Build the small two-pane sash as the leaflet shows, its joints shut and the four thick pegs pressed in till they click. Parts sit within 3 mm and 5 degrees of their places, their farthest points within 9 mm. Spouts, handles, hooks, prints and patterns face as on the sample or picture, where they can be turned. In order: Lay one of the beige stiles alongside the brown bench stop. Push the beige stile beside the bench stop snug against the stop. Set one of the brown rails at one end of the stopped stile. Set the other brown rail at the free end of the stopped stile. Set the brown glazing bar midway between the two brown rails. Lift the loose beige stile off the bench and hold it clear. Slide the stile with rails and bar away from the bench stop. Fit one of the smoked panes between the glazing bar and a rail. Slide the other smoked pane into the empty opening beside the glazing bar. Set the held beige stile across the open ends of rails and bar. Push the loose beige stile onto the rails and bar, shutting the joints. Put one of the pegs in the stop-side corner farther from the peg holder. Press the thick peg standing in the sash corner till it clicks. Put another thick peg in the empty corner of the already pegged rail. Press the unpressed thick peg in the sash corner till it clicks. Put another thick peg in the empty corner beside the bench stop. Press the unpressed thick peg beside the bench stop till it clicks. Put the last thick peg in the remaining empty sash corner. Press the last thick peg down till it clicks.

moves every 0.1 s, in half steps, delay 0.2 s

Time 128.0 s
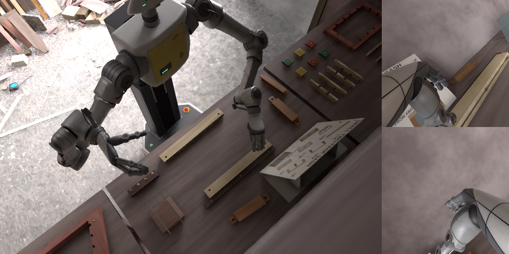C563 R443706334598519511511504401104t509490633i525612635m507613635r489613631e351772359 L547824391505588452489548587061t512487634i525410636m507410635r489410631e556791523

L548498562502522471500
L548500562504522470500
L549500561504522470500
L548500562504522470500
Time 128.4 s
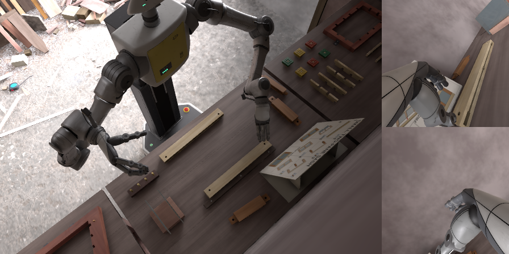C563 R443706334598519511511504401104t509490633i525612635m507613635r489613631e351772359 L557824403517586452514546588061t512487634i525410636m507410635r489410631e562780535

L548500562504524470500
L548500562504524470500
L549500561504522470500
L548500564504522470500
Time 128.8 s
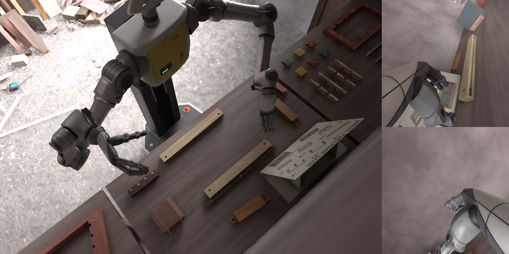C563 R443706334598519511511504401104t509490633i525612635m507613635r489613631e351772359 L567824416528582451538538585061t512487634i525410636m507410635r489410631e566769545

L548500564504522470500
L548500562503522468500
L549502561503522468500
L548502562504522470500
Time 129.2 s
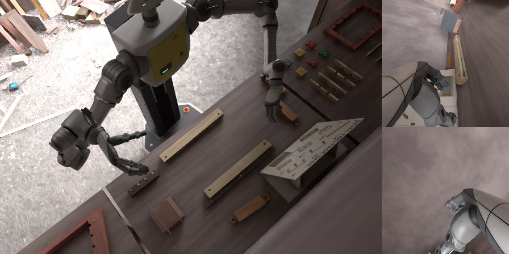C563 R443705334598519511511504401104t509490633i525612635m507613635r489613631e351772359 L578824428537576447558525577061t512487634i525410636m507410635r489410631e566760554

L546502558503520472500
L542504554502518475500
L531516539503514481500
L520528524501508488500
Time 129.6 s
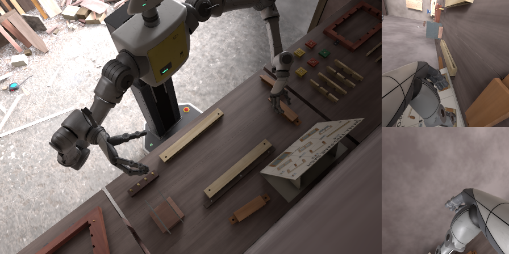C563 R443705335598519511511504401104t509490633i525612635m507613635r489613631e351772359 L588824441545568442574508567061t512487634i525410636m507410635r489410631e563756561

L507536510
L502530504501500497500
L498518501
hold
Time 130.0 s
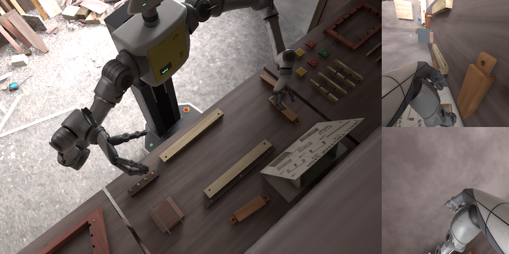C563 R443705335598519511511504401104t509490633i525612635m507613635r489613631e351772359 L593829446547565440579501562061t512487634i525410636m507410635r489410631e561759563

hold
hold
hold
L498498501
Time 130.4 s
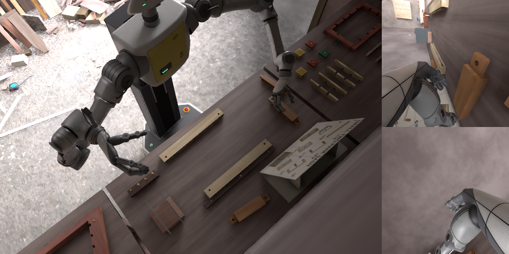C563 R443705335598519511511504401104t509490633i525612635m507613635r489613631e351772359 L593831446547565440578500562061t512487634i525410636m507410635r489410631e561760562

L497498499
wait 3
L499512503
L499526503
L498538501
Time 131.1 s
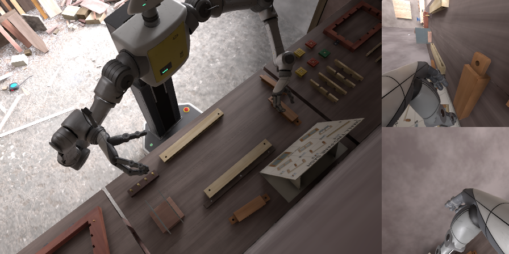C563 R443705335598519511511504401104t509490633i525612635m507613635r489613631e351772359 L593831446547565440578500562061t512487634i525410636m507410635r489410631e561760562

L498542501
L499538503
L499530503
L496516502
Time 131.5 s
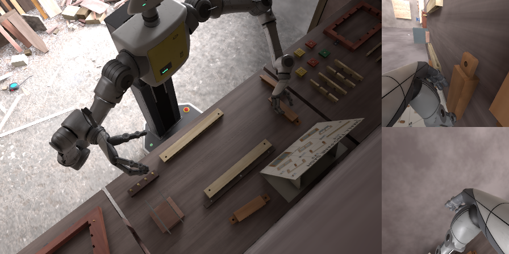C563 R443705335598519511511504401104t509490633i525612635m507613635r489613631e351772359 L593839446547564440579500562061t512487634i525410636m507410635r489410631e560766560

hold
hold
Lt500498500i500501500m500501500r500502500
Lt501494500i500505500m500505500r500505500
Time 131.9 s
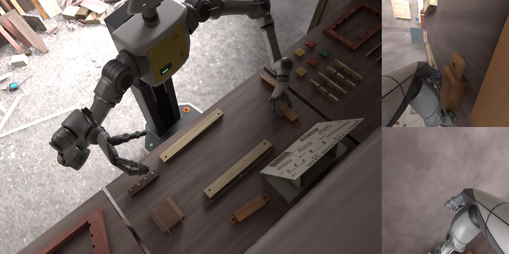C563 R443705335598519511511504401104t509490633i525612635m507613635r489613631e351772359 L593843446547564440578500562061t512487634i525410636m507410635r489410631e558769560

hold
Li500505500m500505500r500505500
Lt501497500i500505500m500505500r500505500
Lt500497500i500505500m500505500r500505500
Lt501497500i500505499m500505500r500505500
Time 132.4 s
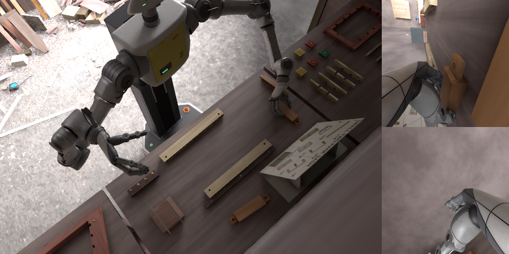C563 R443705335598519511511504401104t509490633i525612635m507613635r489613631e351772359 L593843446547565440578500562051t513482634i525415636m507415635r489415631e558769560

Lt500502500i500506500m500504500r500505500
Lt500499500i500501500m500499500r500505500
Lt501486498i500506499m500502499
Lt503472494i499512497m500506498
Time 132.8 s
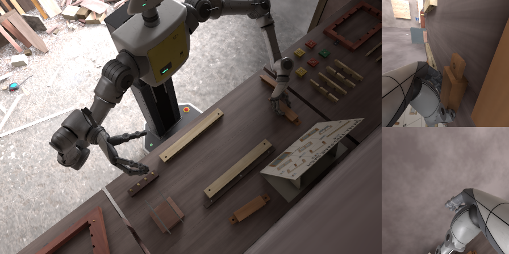C563 R443705335598519511511504401104t509490633i525612635m507613635r489613631e351772359 L593843446547565440578500562045t513481634i525420635m507420635r489421631e558769560

Lt503465490i498518495m500509497
Lt503468491m500510498
Lt503467490i498521494m499512497r500502500
Lt503468490
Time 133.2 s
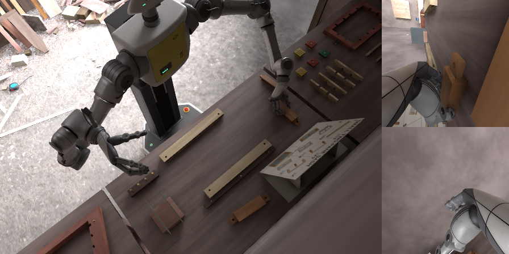C563 R443705335598519511511504401104t509490633i525612635m507613635r489613631e351772359 L593843446547565440578500562041t514478633i525421635m507420635r489424631e558769560

Lt503468490i499521495
Lt503467490
L500496500t503468490
L500486500t503468490
L498470501t503467490
L494446501t502468490
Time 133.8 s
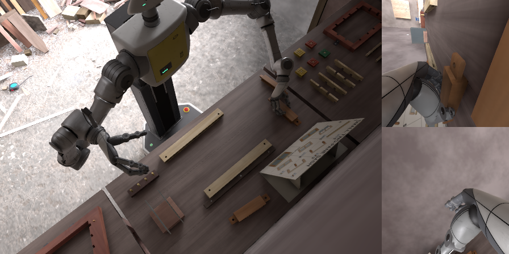C563 R443705335598519511511504401104t509490633i525612635m507613635r489613631e351772359 L593843446547565440578500562041t514478634i525421635m506420635r489426631e559769560

L488430499t502468490
L474436492t502468490
L452456482t502468490
L427478469t502468490
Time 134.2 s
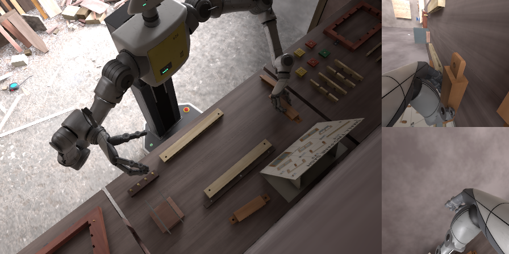C563 R443705335598519511511504401104t509490633i525612635m507613635r489613631e351772359 L592833446548565440578500562041t514478634i526421635m506420635r489426631e561762562

L408492460498500501500t502468490
L396498455t502468490
L393498456t502468490
L393496456500498500500t502468490
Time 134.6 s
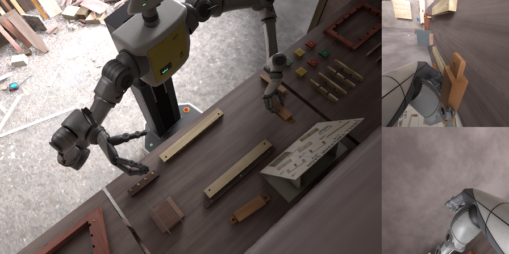C563 R443705335598519511511504401104t509490633i525612635m507613635r489613631e351772359 L578828440548564440578500562041t514478634i526421635m506420635r489426631e562759561

L393498456t502468490
L397498456t502468490
L405502459t502468490e519520435
L425514470t502468490e507530447
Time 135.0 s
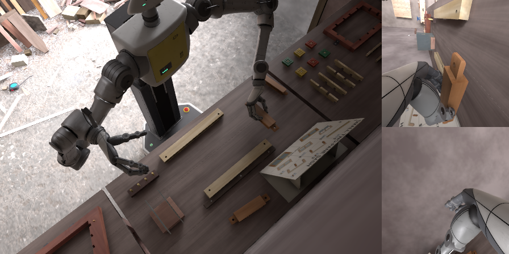C563 R443705334598519511511504401104t509490633i525612635m507613635r489613631e351772359 L556828430549564441577500564041t514478634i526421635m506420635r489426631e566761552

L448528482498500501500t502468490m500512497e494540463
L473546493t502468490e484546483
L488554499t502468491e476550495
L496548502t502468490e475544503
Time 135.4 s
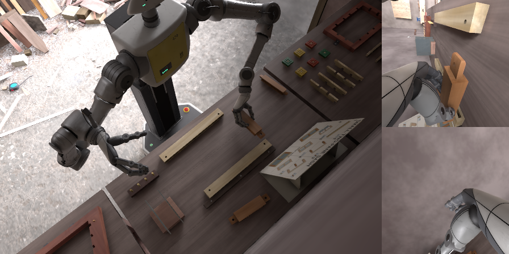C563 R443706334598519511511504401104t509490633i525612635m507613635r489613631e351772358 L541831423549564441577500564041t514478634i526421636m507420635r489426631e568767542

L499536503t502468490e480534505
L499518503500500500500t502468490e489518500
Lt502468490e497506499
L501498502t502468490
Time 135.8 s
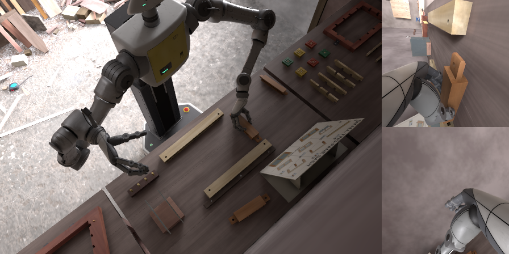C563 R443705334598519511511504401104t509490633i525612635m507613635r489613631e351772359 L539841422549564441577500564041t514478634i526421636m507420635r489426631e563776542

Lt502468490
Lt502468490
Lt502468490
L502498504t502468490
Lt502468490
Lt502468490
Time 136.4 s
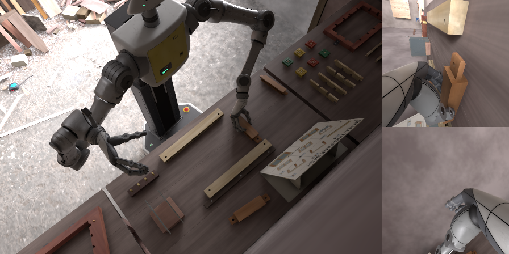C563 R443705334598519511511504401104t509490633i525612635m507613635r489613631e351772358 L539842422549564441577500564041t514478634i526421636m507420635r489426631e563776542

L499498503t503468490
Lt503468490
Lt503468490
L501498502500498500500t503468490
L504500498498496501500t503468490
L506502493t503468490
L509502491t503468490
L510500489t503468490i497521494
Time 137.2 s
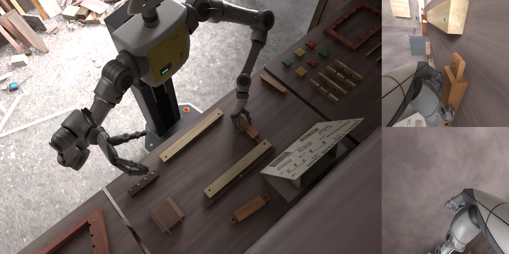C563 R443706334598519511511504401104t509490633i525612635m507613635r489613631e351772358 L540842422549564441576501565041t514478634i526421636m507420635r489426631e562777542

L511498486t503468490
L513498485t503468490
L516498482t503468490
L518498481t503468490
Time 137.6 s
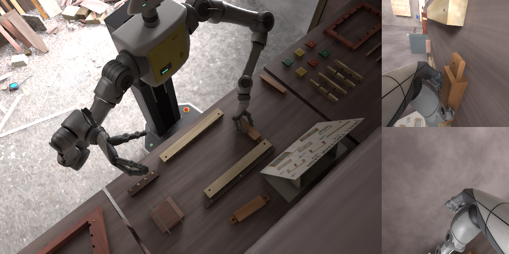C563 R443706334598519511511504401104t509490633i525612635m507613635r489613631e351772358 L542843419549564441576501565041t514478634i525421635m507420635r489426631e562778540

L518498481500498500500t503468490
L516498482t503468490
L513498485t503468490
L511498491t503468490
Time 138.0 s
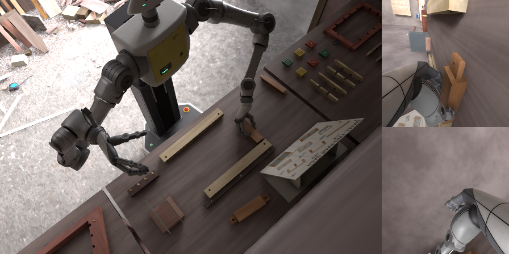C563 R443705334598519511511504401104t509490633i525612635m507613635r489613631e351772358 L545843416550564441576501565041t514478634i525421635m507420635r489426631e564777537

Lt503468491
Lt503468491
Lt503468491
Lt503468491
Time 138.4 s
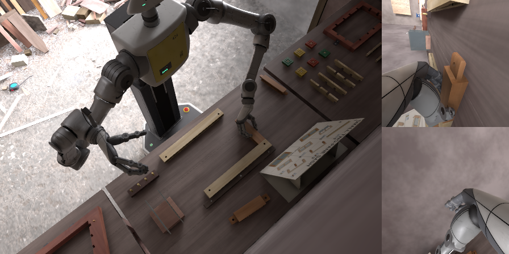C563 R442705335598519511511504401104t509490633i525612635m507613635r489613631e351772358 L546843414549564442576501565041t514478634i525421635m507420635r489426631e564777535

L505498498t503467490i498520495
L503498501t503467490
L501498502t503467490
Lt503468490
L501498502t503468490
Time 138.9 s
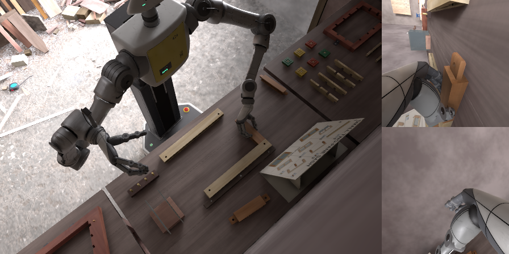C563 R443705334598519511511504401104t509490633i525612635m507613635r489613631e351772358 L546843414550564442576501565041t514478634i525421635m507420635r489426631e564777536

Lt503468490
Lt503468490
Lt501483496i499510498m500506498
Lt500500501i500501500m500501500
Lt500501500i500499500m500499500r500499500
hold
Lt500500499i500499500m500499500r500498500
Li500499500m500499500r500498500
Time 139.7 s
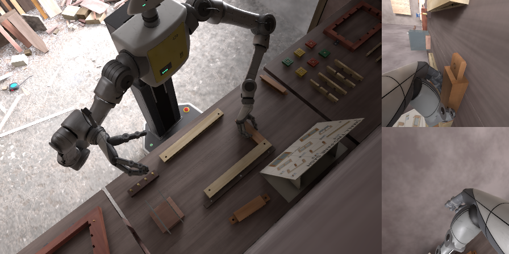C563 R443705334598519511511504401104t509490633i525612635m507613635r489613631e351772358 L546843414550564442576501566044t514480634i526420636m507419635r489426631e564777536

Lt499504500i500495500m500495500r500494500
Lt499508500i499492500m499492500r500488500
Li499494500r500488500
Lt499503500m499498500
hold
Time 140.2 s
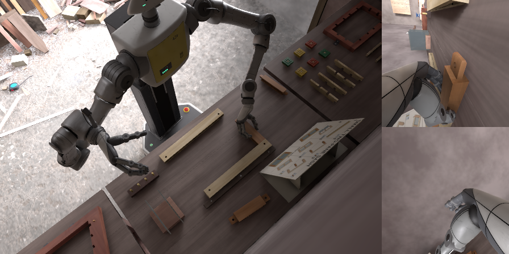C563 R443706334598519511511504401104t509490633i525612635m507613635r489613631e351772358 L546843414550564442575501566053t513484634i525414636m507414635r489419631e564777536

Lm500501500
L499492503
L499480503
L501458502
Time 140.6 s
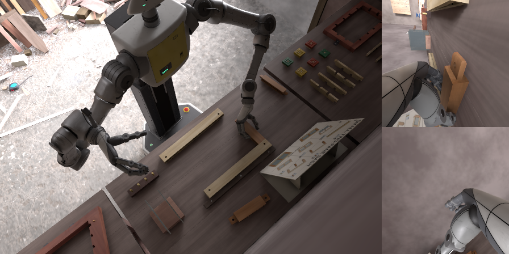C563 R443706334598519511511504401104t509490633i525612635m507613635r489613631e351772358 L546843414550564442575501566059t512487634i525412636m506412635r489411631e564777536

L503434503
L516422510501498497500
L534426522501496497500
L555436534500494500500
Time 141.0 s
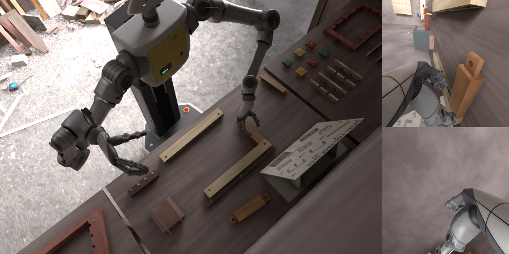C563 R443706334598519511511504401104t509490633i525612635m507613635r489613631e351772358 L547833415550564442575501566059t512487634i525412636m506412635r489411631e568771535

L573442544498492501500
L584444550497492499500
L587446553499492498500
L587446551499490498500
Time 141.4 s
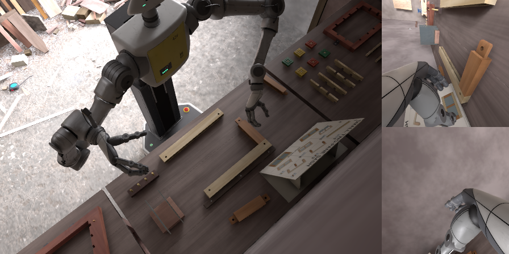C563 R443706334598519511511504401104t509490633i525612635m507613635r489613631e351772358 L559820422553564444572501569059t512487634i525412636m506412635r489411631e571756543

L587446551499490498500
L587448551499490498500
L585446552499490498500
L585446552499490498500
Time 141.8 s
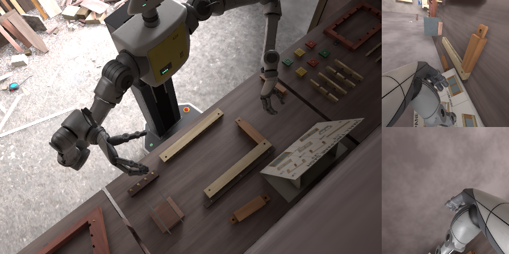C563 R443705334598519511511504401104t509490633i525612635m507613635r489613631e351772358 L577809432557563447568500574059t512487634i525412636m506412635r489411631e570745555

L585446552499492498500
L583448548499492498500
L578452546499492498500
L563462537499492498500
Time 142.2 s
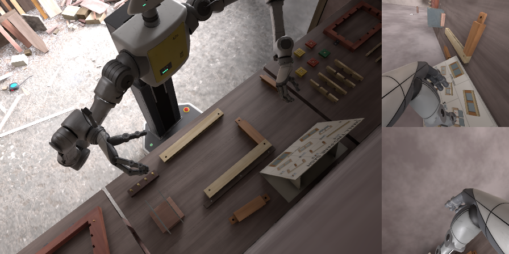C563 R443705335598519511511504401104t509490633i525612635m507613635r489613631e351772358 L595798443560562451563500577059t512487634i525412636m506412635r489411631e566735564

L543472527499494498500
L523482516
hold
L501498502
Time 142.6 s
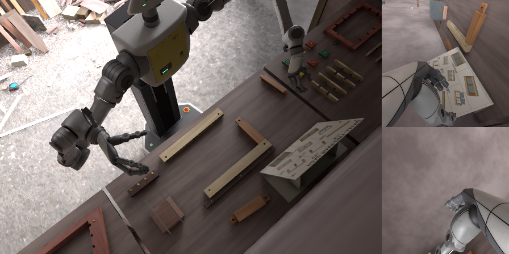C563 R443705335598519511511504401104t509490633i525612635m507613635r489613631e351772358 L607790450563562453560500580059t512487634i525412636m506412635r489411631e563729568

hold
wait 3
L496500502
hold
L496498502
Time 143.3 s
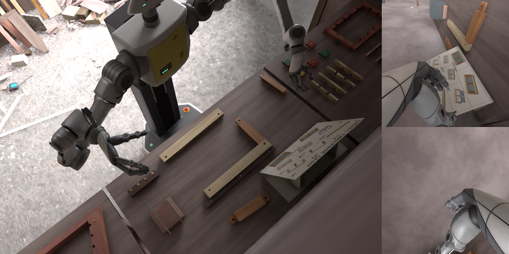C563 R443705335598519511511504401104t509490633i525612635m507613635r489613631e351772358 L608790450563562453559500580059t512487634i525412636m506412635r489411631e563729569

hold
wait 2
R502496504501498497500
R509494509504494494500
R520490515510490489500e505500496
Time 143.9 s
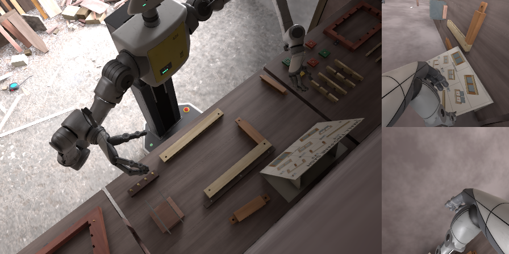C563 R443705335598519511511504401104t509490633i525612635m507613635r489613631e351772358 L607790450563562453559500580059t512487634i525412636m506412635r489411631e563729569

R530486524516484482500e507498497
R540480530524478476500e512502492
R547476536533472470500e519506489
R551470541540468467500e522506486
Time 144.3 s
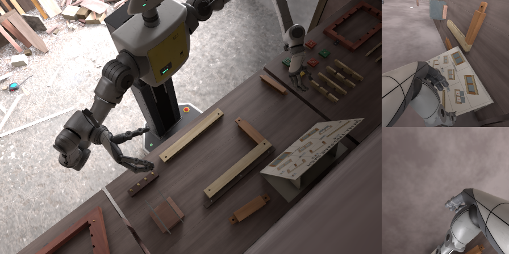C563 R447703338598510519518510402104t509490633i525612635m507613635r489613631e352772358 L607790450563562453559500580059t512487634i525412636m506412635r489411631e563729569

R553464544551462462500e527506486
R550458543563458459500e533508485
R550452537575454457500e532508483
R546452525586452457500e538508483
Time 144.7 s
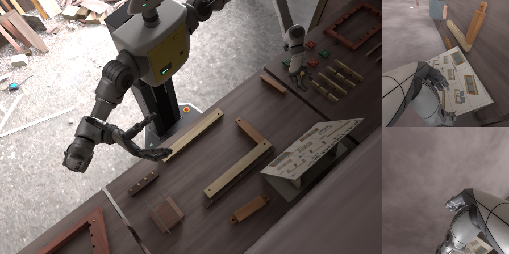C563 R457696346590480539543529415104t509490633i525612635m507613635r489613631e356773355 L608790450563562453559500580059t512487634i525412636m506412635r489411631e563729569

R547454507597452458500e542510481
R548462485610450461500e545510482
R553476463620448465500e546506481
R565500440630450472500e547506483
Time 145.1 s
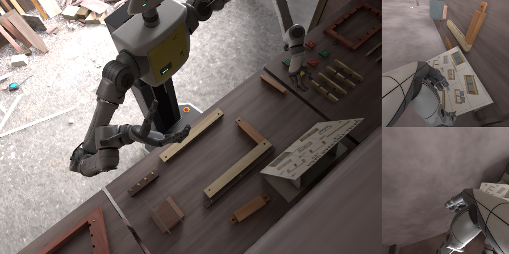C563 R467685351563432538577549460104t509490633i525612635m507613635r489613631e364774351 L608790450563562453559500580059t512487634i525412636m506412635r489411631e563729569

R580530420639452477500e549504482
R594566407646456483500 L498498501
R608610403651464489500
R615654411653474495500e547496483
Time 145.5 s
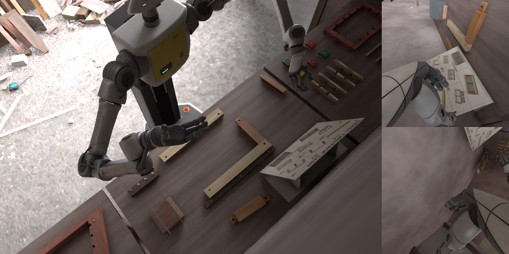C563 R480683337541411480588533533104t509490633i525612635m507613635r489613631e374775348 L608790450563562453559500580059t512487634i525412636m506412635r489411631e563728569

R616700426655486503500e542490481
R605736450653498508500e544486480
R589760479645510516500e548484480
R568762511633522521500e556476477
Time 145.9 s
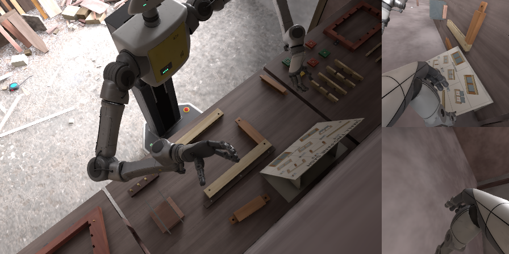C563 R504715316548470418579474556104t509490633i525612635m507613635r489613631e384777345 L608790450563562453559500580059t512487634i525412636m506412635r489411631e563728569

R548738538615530527500e564464471
R531700554599534530500e572450465
R521654561579534530500e579434462
R509608555560534530500e580422464
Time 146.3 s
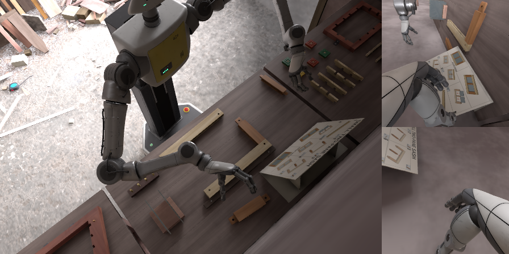C563 R519771317535555424588453506104t509490633i525612635m507613635r489613631e395774341 L608790450563562453559500580059t512487634i525412636m506412635r489411631e563728569

R497572543544534529500e578416469
R486548528531536525500e572414474
R475534513520538524500e563416480
R465520500513538523500e558420487
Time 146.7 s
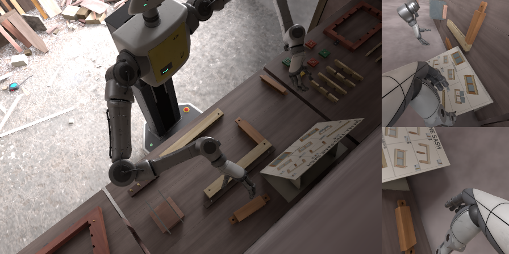C563 R521798329504588452591478466104t509490633i525612635m507613635r489613631e411759334 L608790450563562453559500580059t512487634i525412636m506412635r489411631e563728569

R459510492506538524500e549424491
R456502485501538522500e541428494
R454494481497536517500e539432498
R455488479493532514500e533442500
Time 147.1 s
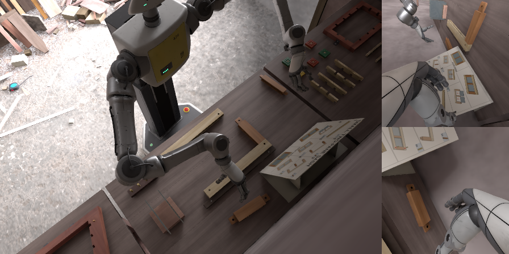C563 R513804330477590464580496440104t509490633i525612635m506613635r489613631e422743331 L608790450563562453559500580059t512487634i525412636m506412635r489411631e563728569

R460486479492528512500e529448502
R465486481493524510500e523458503
R471484485493520508500e521466502
R475486489494514507500e514474502
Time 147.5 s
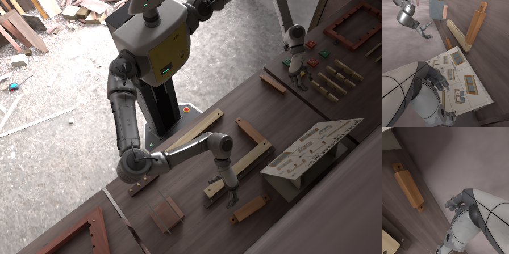C563 R503802325459585468563501423104t509490633i525612635m506613635r489613631e428730331 L608790450563562453559500580059t512487634i525412636m506412635r489411631e563729569

R483492492495510504500e512486503
R489496496
R496498500
hold
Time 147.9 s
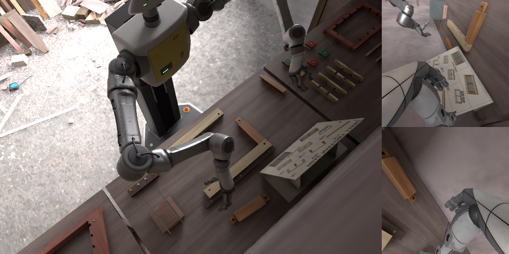C563 R498800322452582469554500416104t509490633i525612635m506613635r489613631e430724331 L608790450563562453559500580059t512487634i525412636m506412635r489411631e563728569

hold
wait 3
R496498500
hold
hold
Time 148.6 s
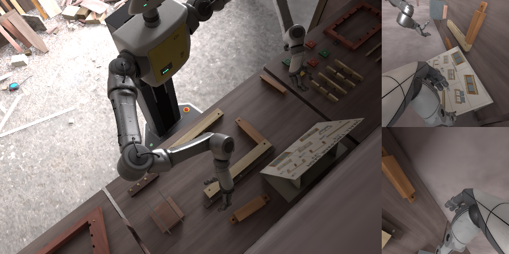C563 R498800322452582469554500416104t509490633i525612635m506613635r489613631e430724331 L608790450563562453559500580059t512487634i525412636m506412635r489411631e563728569

hold
R505506498t500502501i500498501m500497500r500497500
R517514494t500506501i500497501m500498500r500495500
R538528492t500501500i500499500m500499500r500499500
R555538486t500502500i500498500m500497500r500498500
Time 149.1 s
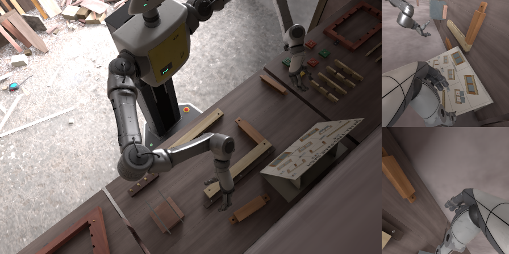C563 R499800322452582469554500416104t509491633i525611635m506611635r489611631e430724332 L608790450563562453559500580059t512487634i525412636m506412635r489411631e563728569

R570548484t501504500m500495500r500495500
R577554481i500499499m500495500r500495500e578542531
R581558481t501504500i500498498m500495500r500495500e578544537
R581556481t501504500i501498498m500495500r500495500e576550542
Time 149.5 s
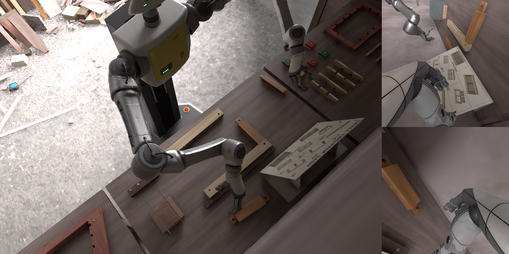C563 R511809319451582470553501415093t510496634i524604637m506607635r489607631e440730335 L608790450563562453559500580059t512487634i525412636m506412635r489411631e563728569

R576554483t501504500i501503498m500495500r500495500e576552547
R567552483t501504500i500511499m500495500r500495500
R545552488t501504500i500510499m500495500r500495500
R524550494t500503500i500496500m500499500r500498500
